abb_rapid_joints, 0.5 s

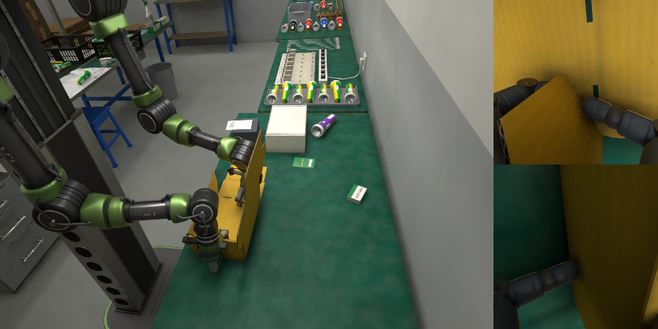R joints -13 -6 93 -18 -91 -75, 412 -131 13, 3 36 -93, 2 93 36, 7, tips 0 -5 124, 12 20 130, -12 18 130. L joints -19 6 77 -24 -90 -88, 449 96 3, -17 -24 -96, 25 93 -28, 16, tips 0 14 125, 12 -19 131, -12 -19 130. Torso joints 718. Base. Camera 666 -632 796, -20 75 -63, 98 18 -11
T_ROB_R: MoveAbsJ [-13.0,-5.8,92.5,-18.5,-90.8,-74.9], vmax, fine, tool0;
T_ROB_R: g_MoveTo 7.1;
T_ROB_R: Set_thumb [0.0,-5.2,124.1];
T_ROB_R: Set_index [11.5,19.7,129.6];
T_ROB_R: Set_middle [-11.5,18.5,129.6];
T_ROB_L: MoveAbsJ [-19.2,6.2,77.2,-23.6,-90.0,-87.5], vmax, fine, tool0;
T_ROB_L: g_MoveTo 16.2;
T_ROB_L: Set_thumb [0.0,14.1,124.9];
T_ROB_L: Set_index [11.5,-19.2,130.8];
T_ROB_L: Set_middle [-11.5,-19.3,130.2];
Set_torso [717.6];
Set_base [0.0,0.0,0.0];

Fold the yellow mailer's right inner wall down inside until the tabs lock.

T_ROB_R: MoveAbsJ [-13.7,-6.3,96.0,-18.1,-94.8,-75.1], vmax, fine, tool0;
T_ROB_R: g_MoveTo 51.5;
T_ROB_R: Set_thumb [0.0,-34.3,127.7];
T_ROB_R: Set_index [11.5,38.6,134.7];
T_ROB_R: Set_middle [-11.5,37.9,132.7];
T_ROB_L: MoveAbsJ [-18.8,6.6,75.3,-23.2,-89.2,-87.6], vmax, fine, tool0;
T_ROB_L: g_MoveTo 44.7;
T_ROB_L: Set_thumb [0.0,42.3,137.3];
T_ROB_L: Set_index [11.5,-20.2,130.8];
T_ROB_L: Set_middle [-11.5,-19.6,130.3];
Set_torso [716.5];
